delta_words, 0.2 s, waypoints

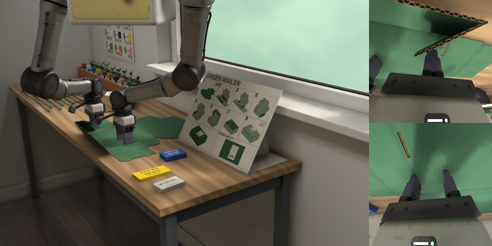R -262 627 1717, 0 100 0, -54 0 84, 50. L -401 604 1828, 0 100 0, -52 0 86, 0. Base. Camera 1421, -1 31 95, 100 3 0

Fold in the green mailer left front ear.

R right 1 down 7 near 2 tipaway 0 close 1 L left 13 away 34 open 1 B500500500
